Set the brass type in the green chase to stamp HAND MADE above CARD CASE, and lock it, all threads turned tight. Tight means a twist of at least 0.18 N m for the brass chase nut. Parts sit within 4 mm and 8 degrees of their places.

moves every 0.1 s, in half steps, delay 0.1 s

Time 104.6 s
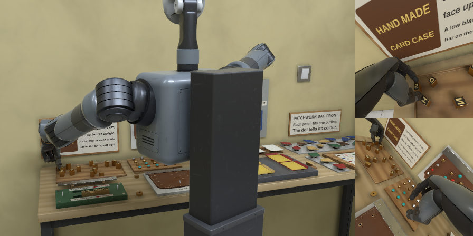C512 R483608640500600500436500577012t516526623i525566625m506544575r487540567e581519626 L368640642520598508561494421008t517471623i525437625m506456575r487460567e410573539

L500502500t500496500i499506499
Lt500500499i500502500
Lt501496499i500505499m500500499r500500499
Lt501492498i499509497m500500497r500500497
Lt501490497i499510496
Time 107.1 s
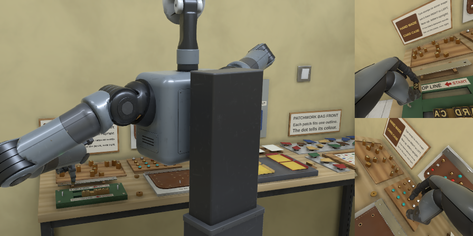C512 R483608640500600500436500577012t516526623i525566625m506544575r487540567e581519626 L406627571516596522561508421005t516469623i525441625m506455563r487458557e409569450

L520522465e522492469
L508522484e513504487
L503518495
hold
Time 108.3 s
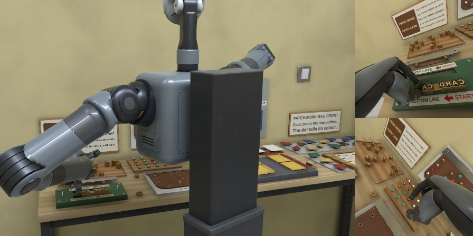C512 R483608640500600500436500577012t516526623i525566625m506544575r487540567e581519626 L411634565515596523562509422005t516469623i525441625m506455563r487458557e414574446

L503506499
L502506501
L501506498
hold
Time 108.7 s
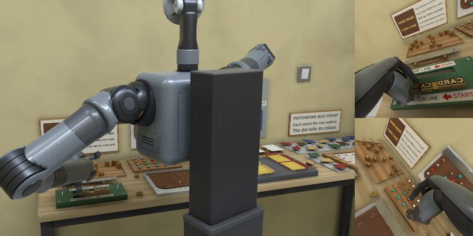C512 R483608640500600500436500577012t516526623i525566625m506544575r487540567e581519626 L411636565515596523562509422005t516469623i525441625m506455563r487458557e415575446

L501502496498500499500
L500504500492500497500
L499506504486500496500
L498506506483500494500
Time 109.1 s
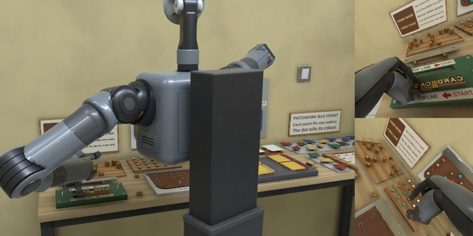C512 R483608640500600500436500577012t516526623i525566625m506544575r487540567e581519626 L412637565517597518563504422005t516469623i525440625m506455563r487458557e413574449

L500504507482500495500
L501502506488500497500
L502502504492500497500
hold
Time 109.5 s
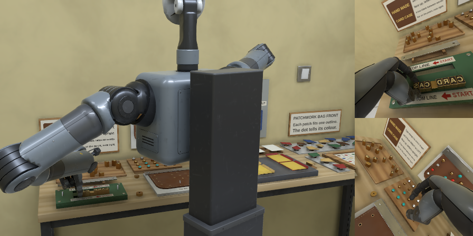C512 R483608640500600500436500577012t516526623i525566625m506544575r487540567e581519626 L412637566520598509562494422005t516469623i525441625m506455563r487458557e409574454

Lt502492498i499508497
L500500500t501497499i500503499
L500498500t500501500i500499500
L500488500t500501500i500499500
L501478503t500502500i500498500
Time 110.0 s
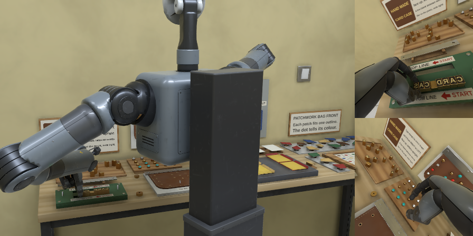C512 R483608640500600500436500577012t516526623i525566625m506544575r487540567e581519626 L412637566520598508562493422007t516470623i525439625m506455563r487458557e408573454

L500468514499506502500t500502500i500498500
L498464532499514502500t500504500i500496500
L497470553499526504500t500502500i500496500m500501505r500501504
L495482571498538506500i500497500m500500506r500501505
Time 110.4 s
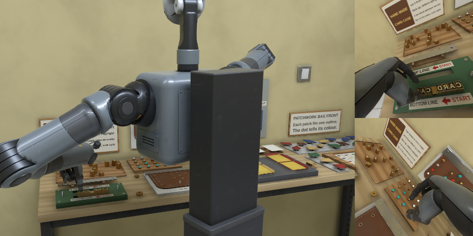C512 R483608640500600501436500577012t516526623i525566625m506544575r487540567e581519626 L411630571520598506557494418012t516473623i525436625m506455563r487458557e404572459

L494490582500550507500t501500500i500498500m500500506r500501505
L495494588499560509500m500500506r500501505
L496496586501564510500m500501505r500501505
L496496586503566509500m500501504
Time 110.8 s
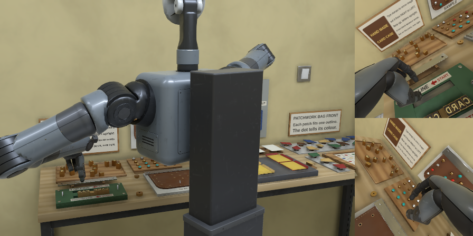C512 R483608640500600500436500577012t516526623i525566625m506544575r487540567e581519626 L410629588515599498521495402013t517474623i525433625m506456572r487460564e396572478

L497498582503568509500m500500502
L497498582505568510500
L497498582506566509500
L497498582507564507500
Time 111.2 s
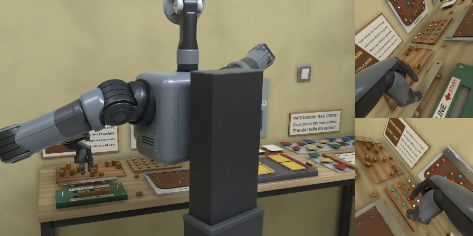C512 R483608640500600501436500577012t516526623i525566625m506544575r487540567e581519626 L409629606506600496472498404013t517474623i525433625m506456575r487460566e393570500

L497498577508558505500
L499502571507548504500
L498506561505536503500
L497512548505526503500
